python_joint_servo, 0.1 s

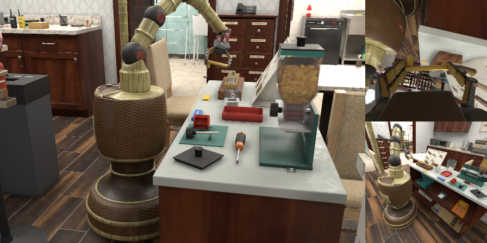R joints -36 37 9 85 -30 100 -42, 494 176 856, -27 -80 -54, 96 -17 -23, 115. Torso joints 11. Base. Camera 129 -1906 1241, 8 94 -33, 100 -8 0
arm.servo_j([-0.637, 0.642, 0.152, 1.490, -0.515, 1.737, -0.728])
arm.gripper.move(0.115)
torso.move(0.011)
base.move(0.000, 0.000, 0.000)

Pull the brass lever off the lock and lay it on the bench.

arm.servo_j([-0.598, 0.703, 0.147, 1.441, -0.606, 1.803, -0.755])
arm.gripper.move(0.106)
